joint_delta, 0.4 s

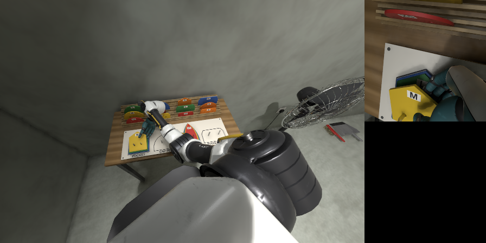R joints 31 -2 61 34 -91 55, 501 -57 46, -37 86 -36, 48 -15 -86, 18, tips 16 30 124, 21 65 125, 5 61 124, -12 58 120, -28 64 110. Torso joints 427. Base. Head -37 55. Camera 51 -46 727, 46 -35 -82, -60 -80 0

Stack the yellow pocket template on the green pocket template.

R557532421520511477501t499501501i500498501m499505502r499511502l501501499 B500500500
